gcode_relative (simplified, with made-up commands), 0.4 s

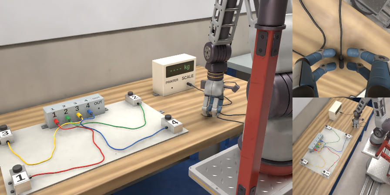R 582 -94 895, 0 0 -100, -50 86 1, 23, tips 18 -19 131, 18 20 131, -18 20 130, -18 -20 131. Camera -97 641 1398, 78 -49 -40, -54 -84 -3

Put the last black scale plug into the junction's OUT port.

G91 G1 X0.2 Y-0.1 Z-15.0 A0.0 B0.0 C0.0 S23.2
